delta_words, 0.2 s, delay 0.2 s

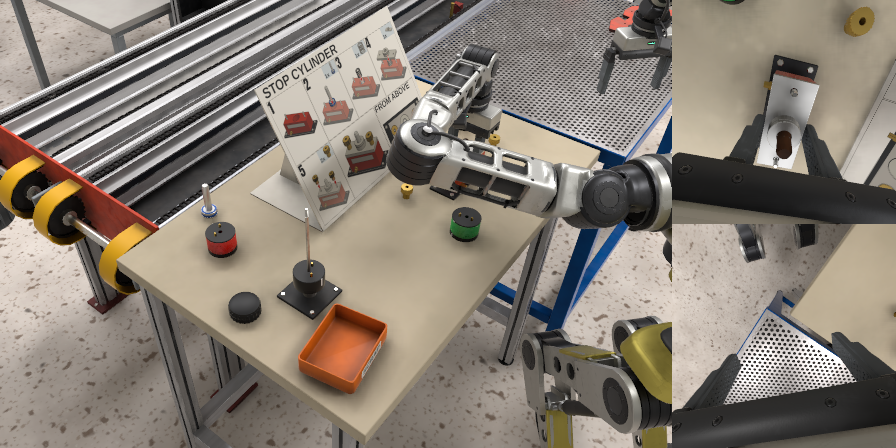R 610 732 1204, 0 100 0, -99 0 -17, 110. L 265 836 1103, 0 100 -1, -78 0 62, 45. Base. Camera 1699, 0 68 73, 100 0 0

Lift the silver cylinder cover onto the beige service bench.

R right 0 L up 28 tipaway 0 close 10 B500500500
